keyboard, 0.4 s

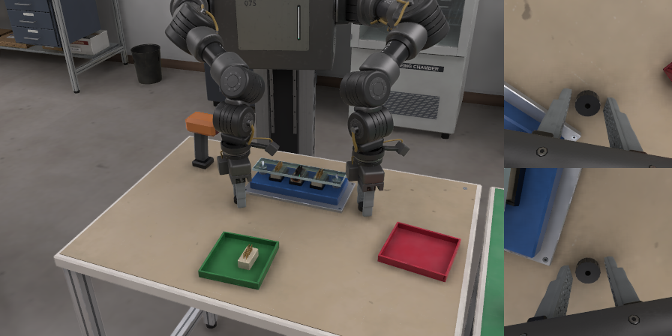R -65 725 1084, 0 100 0, 19 0 -98, 41. L 228 727 1033, 0 100 0, 7 0 -100, 41. Camera 744, -2 51 86, 100 5 0

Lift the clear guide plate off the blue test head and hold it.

R> d5 r48 w1 k1 e7 l8 L> a1 r43 e17
